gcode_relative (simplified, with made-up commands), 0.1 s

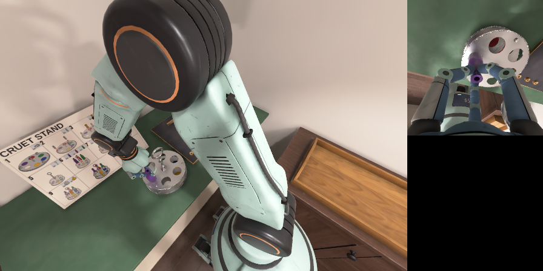R 375 89 920, -5 -8 -100, -9 -99 8, 12, tips 0 -10 145, 12 8 145, -17 9 148. Base. Camera 23 153 1503, 41 -47 -78, -76 -65 0

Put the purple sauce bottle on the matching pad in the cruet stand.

G91 G1 X0.2 Y0.1 Z-2.3 A0.0 B0.0 C0.0 S0.0
